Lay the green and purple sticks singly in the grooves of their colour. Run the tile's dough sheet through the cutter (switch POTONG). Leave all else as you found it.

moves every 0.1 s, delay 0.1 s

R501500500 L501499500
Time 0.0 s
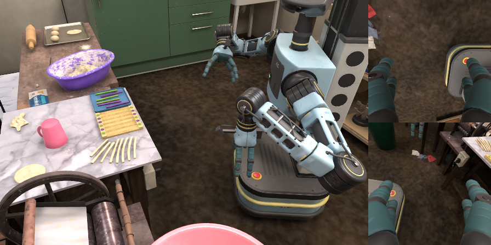C537 R536641524486556418402479502112t519434631i519566631m481566631r481434631e578654621 L545663421500600500508500600112t519566631i519434631m481434631r481566631e603640383

R501498500 L501498500
R501494500e500495500 L501494500e500495500
R501488501e500489500 L500489500e500488500
R501482501e501482500 L500482501e500481500
R501477501e500477500 L500476501e500476500
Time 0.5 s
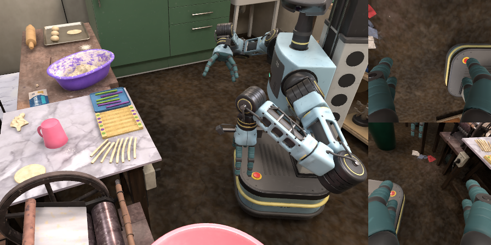C537 R536640524486556418402479502112t519434631i519566631m481566631r481434631e578653621 L545661420500600500508500600112t519566631i519434631m481434631r481566631e603639383

R500471500e498473500 L501470501e498473500
R500467500e496471499 L501467500e497471499
R500468500e497471499 L501468500e498472499
R501471500e499472500 L501471500e499472500
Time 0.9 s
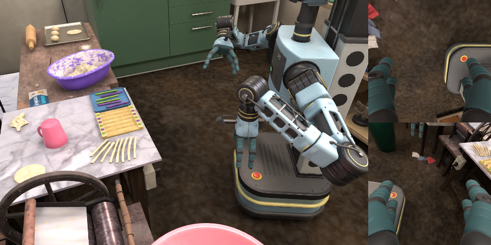C537 R536631524486556418402479502112t519434631i519566631m481566631r481434631e577645621 L545652421500600500508500600112t519566631i519434631m481434631r481566631e602630383

R501473500e500473500 L501473500e500473500
R501473500e500474500 L501473500e500473500
R501474501e501474500 L500473500e500473500
R501473501e501474500 L500473501e500473500
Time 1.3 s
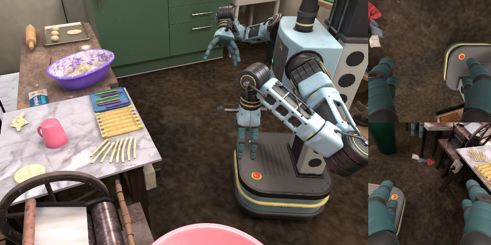C537 R536621524486556418402479502112t519434631i519566631m481566631r481434631e577635621 L545642420500600500508500600112t519566631i519434631m481434631r481566631e602621383

R501472501e500473500 L501472501e500472500
R501473500e500473500 L501473501e500473500
R500473500e500473500 L501473500e500473500
R500473500e500473500 L501473500e500473500
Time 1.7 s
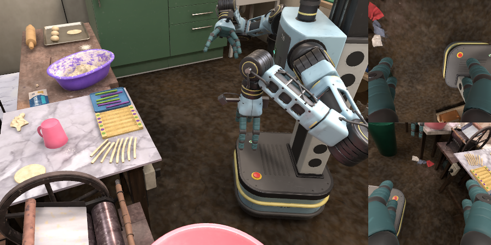C537 R536612524486556418402479502112t519434631i519566631m481566631r481434631e577626621 L545633421500600500508500600112t519566631i519434631m481434631r481566631e602612383

R501473500e500473500 L501473500e500473500
R501473500e500474500 L501473500e500473500
R501473501e500473500 L501473500e500473500
R501473501e500474500 L500473500e499473500
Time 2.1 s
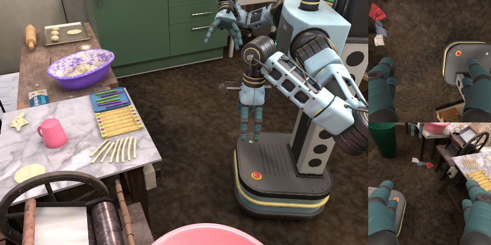C537 R536603524486556418402479502112t519434631i519566631m481566631r481434631e577617621 L545624420500600500508500600112t519566631i519434631m481434631r481566631e602603383

R501474501e501474500 L501474501e500474500
R501474500e501474500 L501473501e500473500
R501474500e501473500 L501474501e501473500
R501477500e503474501 L501476500e502474500
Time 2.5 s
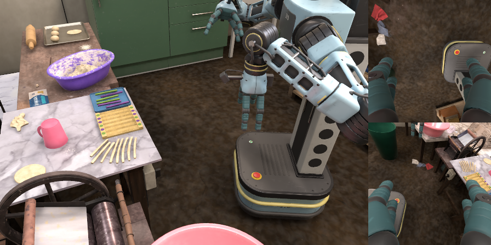C537 R536594524486556418402479502112t519434631i519566631m481566631r481434631e577608621 L545615421500600500508500600112t519566631i519434631m481434631r481566631e602594383

R501482501e504478501 L501482500e503478501
R501488501e503486501 L501488500e502486501
hold
hold
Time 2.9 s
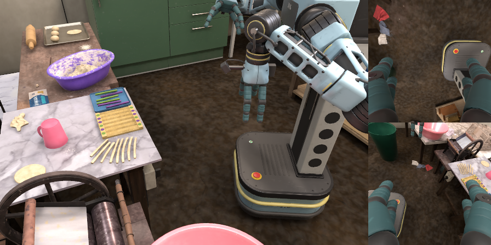C537 R536588524486556418402479502112t519434631i519566631m481566631r481434631e578601621 L545609420500600500508500600112t519566631i519434631m481434631r481566631e603586383

hold
R495501504502499503500t500504500i500496500m500496500r500504500 L497500502503507501500e502497499
R489503509505497507500t500512500i500488500m500488500r500512500 L493502503505514502500
R483505514508495510500 L490505504508521503500e503496500
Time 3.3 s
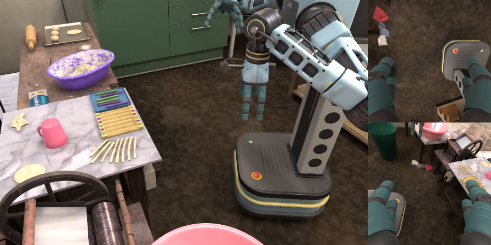C537 R535587524486557419403478501112t519436631i519564631m481564631r481436631e578600621 L544609421500600502511498599112t519566631i519434631m481434631r481566631e603586383

R480506517509495512500t500511500i500489500m500489500r500511500 L487506505509525504500
R478507520511494514500t500511499i500490499m500490499r500510499 L486507507510528504500
R478508522512493515500t500503501i500495501m500495501r500505501 L484508509511531506500
R477509525513492516500t500515500i500476500m500476500r500524500 L482509511511534507500
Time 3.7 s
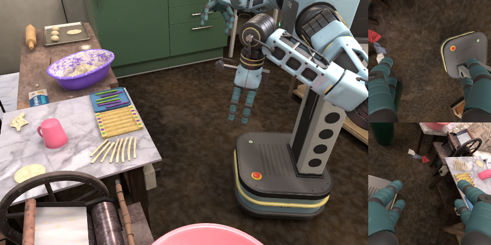C537 R528590530483563424407465492083t519451631i519550631m481550631r481450631e577599621 L540611423498599512540489591112t519566631i519434631m481434631r481566631e603585383

R478509527514491516500t500503500i500496500m500496500r500504500 L480509513511536509500
R479508529516489517500t500516498i500478498m500478498r500522498 L479509516511538511500
R480508531517488517500t500496499i500507499m500507499r500493499 L478509519511540512500
R482508532517487517500 L477508521511541514500
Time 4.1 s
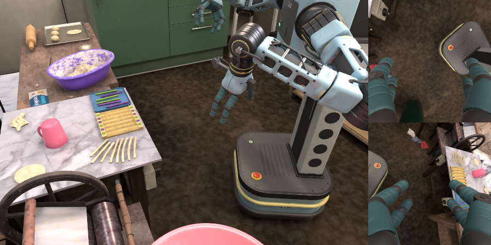C537 R521593540478571433417451474058t519462631i519536632m481536632r481464632e577596623 L533614428497596526575484564112t519566631i519434631m481434631r481566631e601584383

R484509533518487516500 L476508524510542516500
R485509535518486516500 L476507527509543518500
R487508536519485516500 L475506530508544520500
R489508537519484515500 L475505532506544522500
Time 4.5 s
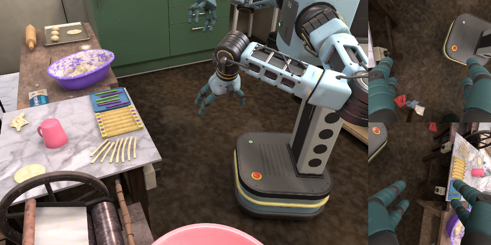C537 R515597551474579445433444451074t519455631i519545631m481545631r481455631e578593625 L524617436497592539598495519112t519566631i519434631m481434631r481566631e595580382

R490508537519483515500 L475504534505544523500
R491508537519483514500 L476503535503544524500
R492509537519482513500 L477501536501543525500
R493509538519482511500 L478500536499543526500e466464510
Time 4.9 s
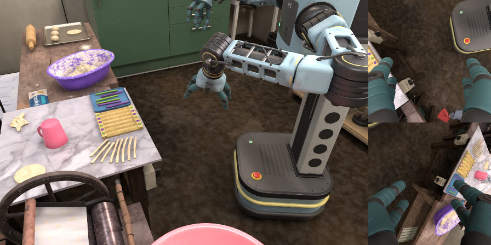C537 R511600564469585457455448428075t519455631i519546631m481545631r481455631e581590627 L516619448496589545593520468112t519566631i519434631m481434631r481566631e584568382

R494509537519482510500 L480498536497542527500
R494509536518482509500 L481497535495541527500
R494510534517482508500 L483495533493540526500
R494510533516483507500 L485494530490538525500
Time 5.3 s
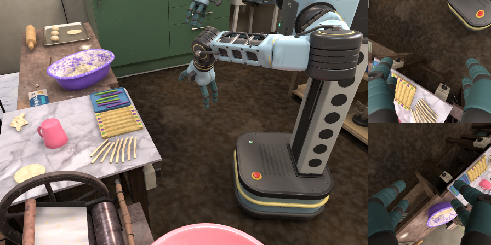C537 R509603577467589469478461411075t519455631i519546631m481546631r481454631e585587630 L508618459491589545557542429112t519566631i519434631m481434631r481566631e573557386

R493511532516483506500 L486493528488536524500
R493511530515484505500 L487493524487534523500
R492511528515484504500 L489492521485533521500
R491511526513485504500 L490492517484531519500
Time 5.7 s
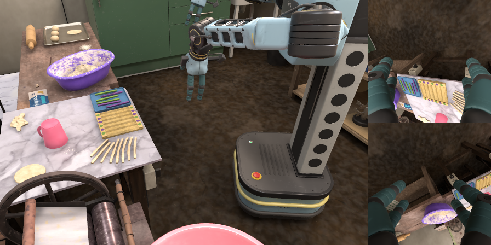C537 R506607588467592479499477403075t519455631i519546631m481546631r481454631e588584631 L503617468484591538511540409112t519566631i519434631m481434631r481566631e564549392

R491512524512485503500 L491491513483528518500
R490512522511486502500 L492491510483525516500
R490512520510487502500 L493491507483523514500
R490510517509489502500 L494492504483520511500
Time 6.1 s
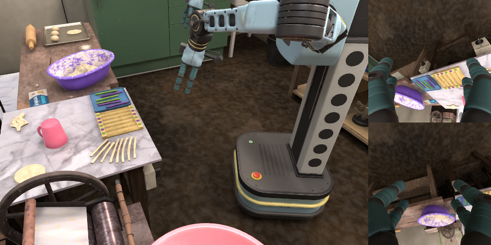C537 R503611596467593486517491402075t519455631i519546631m481546631r481454631e588584631 L500614473475593526473519406112t519566631i519434631m481434631r481566631e558542399

R491510514508490501500 L495492502485517509500
R494506509506494501500 L497494500489511506500
L499497500
hold
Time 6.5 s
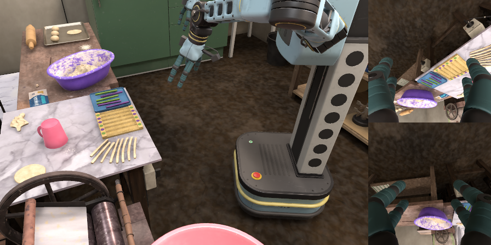C537 R500614601467594490527499404075t519455631i519546631m481546631r481454631e587585631 L498612473470594516455501411112t519566631i519434631m481434631r481566631e555537404

hold
R501499500500500500500
hold
hold
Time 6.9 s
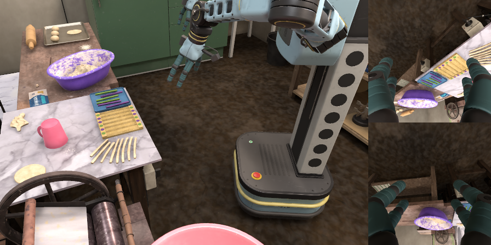C537 R500614601467594491527500404075t519455631i519546631m481546631r481454631e587585631 L498612473470594515455500411112t519566631i519434631m481434631r481566631e555537404

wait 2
R502499499 L501499499
hold
L502499499
R501499499
hold
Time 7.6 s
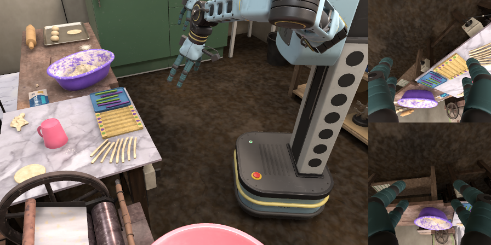C537 R500614601467594491527500404075t519455631i519546631m481546631r481454631e587585631 L498612473470594515455500411112t519566631i519434631m481434631r481566631e555537404

hold
B500500501
B503501507
B509504520
B515507535
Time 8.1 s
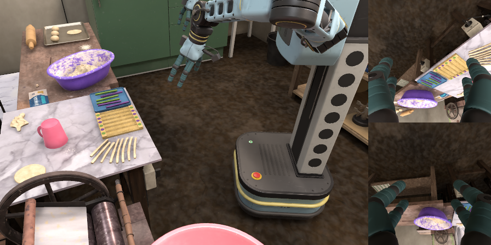C537 R499614600467594490528500404075t519455631i519546631m481546631r481454631e586585631 L498611472469594515455500411112t519566631i519434631m481434631r481566631e556537403

B521510548
B526513559
B530515568
B532516574
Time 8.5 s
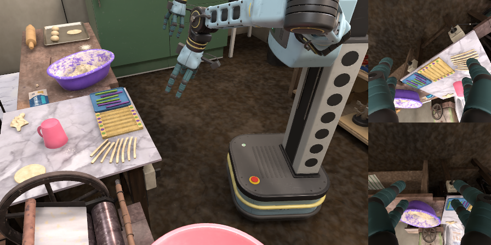C537 R480614580469594486540500408075t519455631i519546631m481546631r481454631e561585622 L495612454468594511467500406112t519566631i519434631m481434631r481566631e561537393

B533516577
B532516577
B531516574
B529515567
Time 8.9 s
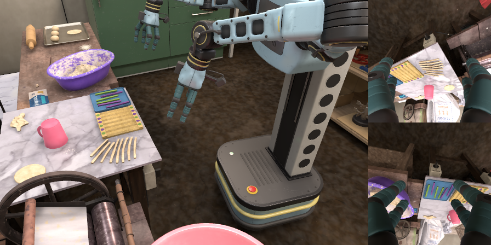C537 R453614542473594480559500419075t519455631i519546631m481546631r481454631e524585600 L496612422466594504489500401112t519566631i519434631m481434631r481566631e574537377

B525513558
B520510547
B514506534
B508503520
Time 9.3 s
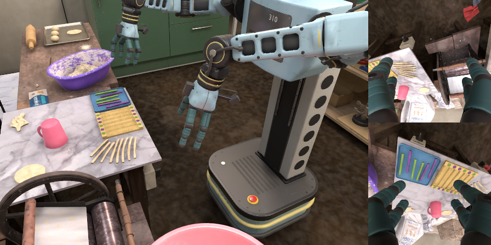C537 R439614507477594476572500431075t519455631i519546631m481546631r481454631e499585578 L501612396466594498506500400112t519566631i519434631m481434631r481566631e586537366

hold
hold
hold
hold
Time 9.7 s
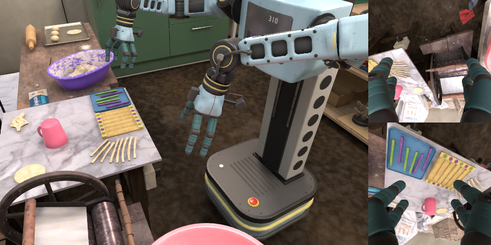C537 R437614501477594474574500433075t519455631i519546631m481546631r481454631e494585573 L504612392466594497510500400112t519566631i519434631m481434631r481566631e589537365

hold
hold
hold
R495509502502503498500t500506501i500496500m500496500r500504500
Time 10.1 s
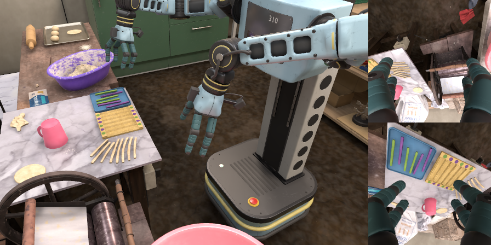C537 R437614501477594474574500433075t519455631i519546631m481546631r481454631e494585573 L503612392466594497510500400112t519566631i519434631m481434631r481566631e589537365

R487520505504507495500t500513501i500489500m500489500r500511500
R476535508507512491500t500512500i500488500m500488500r500512500
R468546511509516488500t500511500i500489500m500489500r500511500
R463555512511518487500t500512500i500488500m500488500r500512500
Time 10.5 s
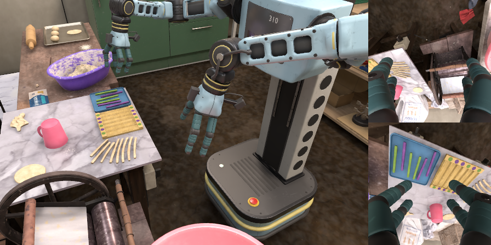C537 R431622503482596481568498427055t519466631i519536631m481536631r481464631e492588569 L503612392466594497510500400112t519566631i519434631m481434631r481566631e589537365

R461557513512519486500t500512500i500488500m500488500r500512500
R465553511512518488500t500513500i500488500m500488500r500512500
R472545510510516490500t500513500i500487500m500487500r500513500
R482536507507510494500t500506500i500487500m500487500r500513500
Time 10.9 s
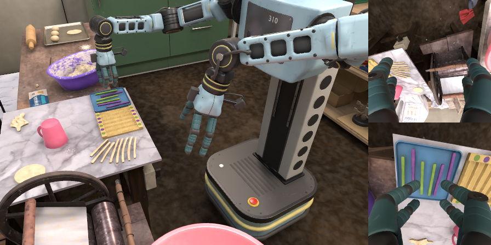C537 R419641507496600495551498414028t519480631i519524631m481524631r481476631e485593554 L503612392466594496510500400112t519566631i519434631m481434631r481566631e589537365

R490527505t500505500i500494500m500494500r500506500
R496517502502502500500i500494500m500494500r500506500
R499508501t500507498i500494497m500494497r500506497
Rt500502499i500498499m500498499r500502499
